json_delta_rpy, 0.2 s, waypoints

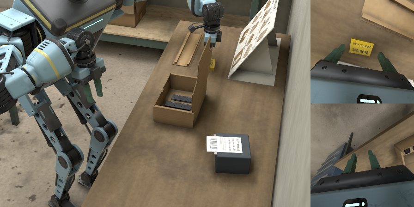R 413 -215 174, 20 0 -98, 0 100 0, 35. L 466 425 54, -1 0 -100, -49 87 0, 99. Base. Camera 1385 -1112 1119, -50 63 -60, 78 62 0

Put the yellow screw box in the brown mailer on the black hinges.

{"right": {"position": {"x": 0.4, "y": 0.2, "z": -0.3}}, "left": {"position": {"x": 5.5, "y": -1.2, "z": -31.0}, "rotation": {"roll": 0.0, "pitch": 0.0, "yaw": -0.1}, "grip": 0.88}}
